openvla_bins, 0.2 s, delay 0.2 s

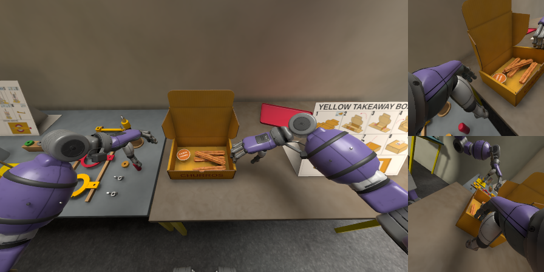R 156 95 528, -20 65 74, -98 -12 -16, 62, tips 15 9 124, 21 85 126, 4 86 125, -12 85 122. L -215 60 510, 30 61 73, -34 79 -51, 85, tips 15 3 124, 21 -97 125, 4 -97 126, -12 -97 122. Base. Head -1 48. Camera 1322, 0 -66 -75

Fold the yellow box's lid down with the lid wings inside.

128 128 128 128 128 128 160 128 128 128 128 128 128 128 127 128 128 128 128 141 128 131 129 119 130 224 128 128 128 128 128 128 128 128 128 128 128 128 128 128 128 128 128
